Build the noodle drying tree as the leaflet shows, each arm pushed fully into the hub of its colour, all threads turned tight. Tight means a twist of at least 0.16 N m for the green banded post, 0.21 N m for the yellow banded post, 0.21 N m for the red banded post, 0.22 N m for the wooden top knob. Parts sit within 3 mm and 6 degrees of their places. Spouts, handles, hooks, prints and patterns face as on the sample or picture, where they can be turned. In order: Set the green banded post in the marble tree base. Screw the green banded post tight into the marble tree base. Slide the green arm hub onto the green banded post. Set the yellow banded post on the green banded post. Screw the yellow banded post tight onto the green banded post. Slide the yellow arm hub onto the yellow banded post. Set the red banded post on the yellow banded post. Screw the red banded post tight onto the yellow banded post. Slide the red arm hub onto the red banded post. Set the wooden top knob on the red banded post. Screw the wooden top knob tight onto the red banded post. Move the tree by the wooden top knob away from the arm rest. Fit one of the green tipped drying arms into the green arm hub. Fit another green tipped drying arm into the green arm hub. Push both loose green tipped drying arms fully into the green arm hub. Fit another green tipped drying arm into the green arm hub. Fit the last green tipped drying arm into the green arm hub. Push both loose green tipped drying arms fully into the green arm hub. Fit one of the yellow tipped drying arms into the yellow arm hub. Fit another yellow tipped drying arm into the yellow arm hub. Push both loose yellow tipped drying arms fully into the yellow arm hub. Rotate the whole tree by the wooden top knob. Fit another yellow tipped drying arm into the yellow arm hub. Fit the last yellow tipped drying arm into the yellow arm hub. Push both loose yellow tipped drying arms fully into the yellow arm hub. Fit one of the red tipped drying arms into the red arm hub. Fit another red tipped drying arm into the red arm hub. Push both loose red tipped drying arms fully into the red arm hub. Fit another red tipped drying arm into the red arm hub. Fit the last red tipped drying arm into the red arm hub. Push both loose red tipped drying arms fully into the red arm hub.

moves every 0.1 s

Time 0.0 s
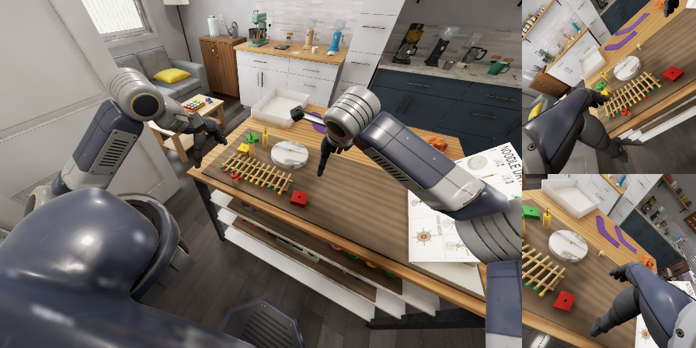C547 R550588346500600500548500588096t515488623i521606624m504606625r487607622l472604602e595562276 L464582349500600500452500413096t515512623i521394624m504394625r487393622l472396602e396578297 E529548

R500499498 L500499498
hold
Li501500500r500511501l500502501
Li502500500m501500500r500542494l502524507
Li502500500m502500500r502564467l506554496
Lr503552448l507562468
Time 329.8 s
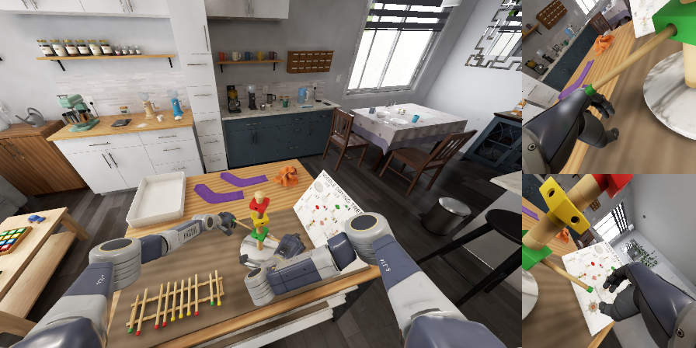C537 R530653337547582534537447576026t515527625i524567626m506567625r490540566l478539560e565590307 L461689383504600507455508411026t515474624i524433625m506433625r490460566l479461560e418599297 E500537

R476501513e472494506
R476505515e477503501
R478507515e477504500
R482508514
R487508512t500502499i500499500
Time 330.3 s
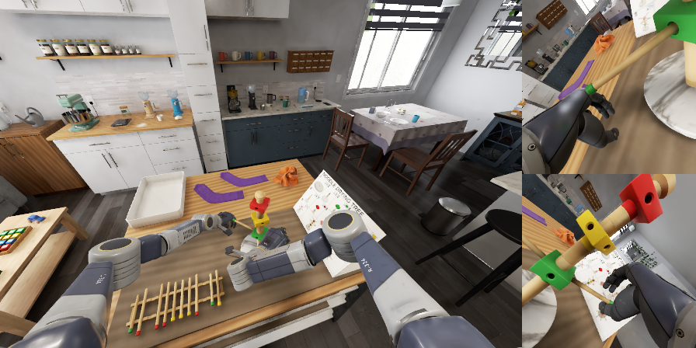C537 R519656345548581533538447576026t515527625i524567626m506567625r490540566l478539560e552589308 L461688383504600507455508411026t515474624i524433625m506433625r490460566l479461560e418599297 E500537

R493509509m500499500
R497510508t500502500i500497500m500497500
R499510507t500504499i500498499m500499499
R501510506t499501500i500498500m500498500
R501506503t500503500i500498500
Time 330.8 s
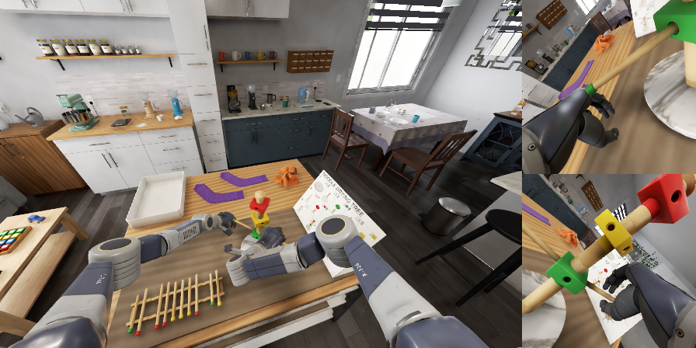C537 R517662350547582533538447576019t515530624i524564625m506565625r490540566l478539560e548592307 L461688383504600507455508411026t515474624i524433625m506433625r490460566l479461560e418599297 E500537

Rt500506498i499496499m500497499r500501498l500500498
R501499499t500499500i500501500m500500501r500500501l501500500
Rt500502500i500497500m500497500r500500501
Rm500497501l500500501
Rt500502501i500496500m500495500
Rt500503500i500496500m500495500
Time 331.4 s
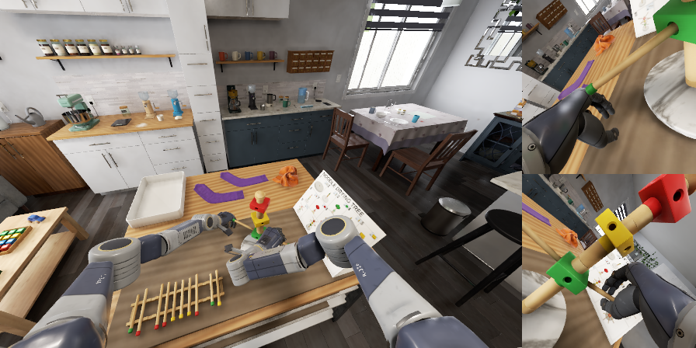C537 R517662351547582533537447576012t515534624i524560625m506561625r490540566l479539560e548593307 L461688383504600507455508411026t515474624i524433625m506433625r490460566l479461560e418599297 E500537

Rt500503500i500496500m500495500
Rt500504500i500495500m500495500
Rt499500500i500499500m500499500
Rt500505498i499498499m500499498r500500499
Rt501509496i499497498m500497497r500500497l501500497
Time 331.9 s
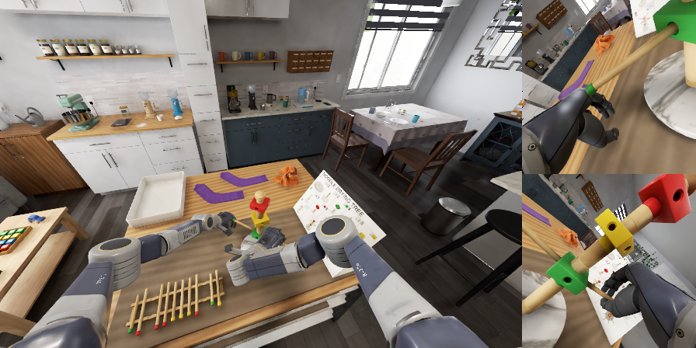C537 R517662351547582533537447576008t515534624i524557626m506557625r490540566l478539560e548593307 L461688383504600507455508411026t515474624i524433625m506433625r490460566l479461560e418599297 E500537

Rt501512496i499495498m500495497
Rt501510497r500500497
Rr500500497l501500498
Rr500500497l501500498
Rr500500497l500500498
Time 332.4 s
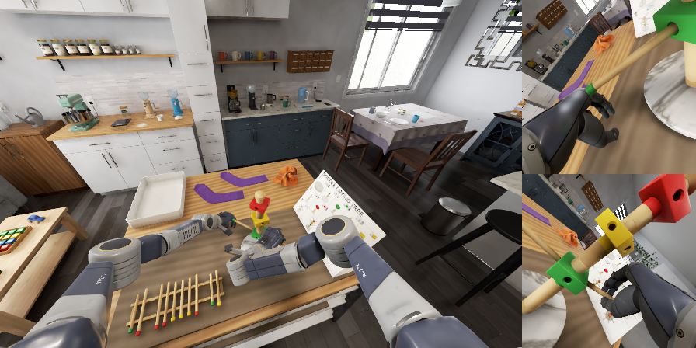C537 R517662351547582533537447576006t515536624i524557625m507557624r491540561l479539556e548593307 L461688383504600507455508411026t515474624i524433625m506433625r490460566l479461560e418599297 E500537

Rr500500497l500500498
hold
Rr500501498l500501498
hold
hold
R502502499502498504500r499501499l500501499
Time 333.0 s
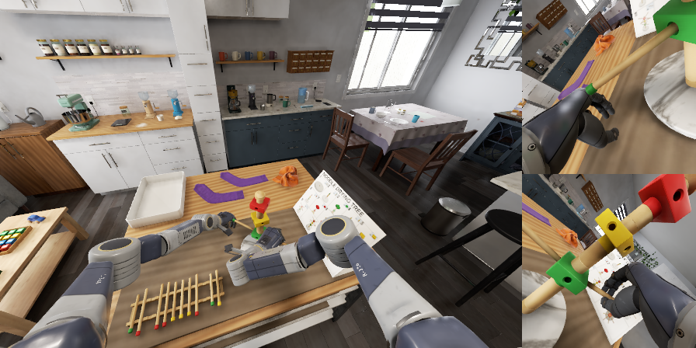C537 R517662351547582534538447576006t515536624i524557625m507557624r491541558l479540552e548593307 L461688383504600507455508411026t515474624i524433625m506433625r490460566l479461560e418599297 E500537

R503504500504495508500
R504504500505494510500
R504504500505494510500r500501499l500501499e516498501
R503505500505494509500e514498500
R503504501504495508500e514499499 L500499498
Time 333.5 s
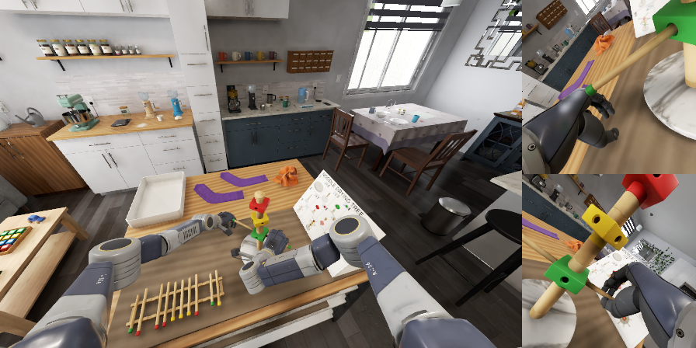C537 R518665352528585545539447576006t515536624i524557625m507557624r490542556l478542551e557593307 L461689383504600507455508411026t515474624i524433625m506433625r490460566l479461560e418599297 E500537

R502502500502497505500
R500500499501499502500
hold
hold
R501500499t501505498i500498499m499498499
Rt501500500i500499500m500500501
